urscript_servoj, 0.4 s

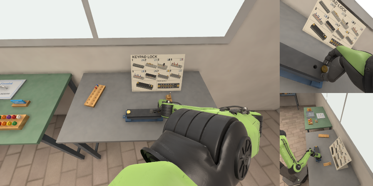R joints -38 51 114 -63 90, 288 -443 79, 1 -1 -100, 61 -80 2, 31, tips 15 24 124, 24 70 125, 6 70 125, -10 40 65. Torso joints 889. Base. Head -46 52. Camera 103 -54 787, 43 -45 -78, -72 -70 0
servoj([-0.6619, 0.8952, 1.9853, -1.0919, 1.5750])
rq_move(172)
set_thumb([0.015, 0.024, 0.124])
set_index([0.024, 0.070, 0.125])
set_middle([0.006, 0.070, 0.125])
set_ring([-0.010, 0.040, 0.065])
set_torso([0.889])
set_base([0.000, 0.000, 0.0000])
set_head([-0.7991, 0.8999])

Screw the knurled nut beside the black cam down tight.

servoj([-0.8729, 1.1670, 1.8751, -0.4720, 1.3713])
rq_move(196)
set_thumb([0.015, 0.028, 0.124])
set_index([0.024, 0.066, 0.125])
set_middle([0.006, 0.065, 0.125])
set_ring([-0.010, 0.040, 0.066])
set_base([0.000, 0.000, 0.0001])
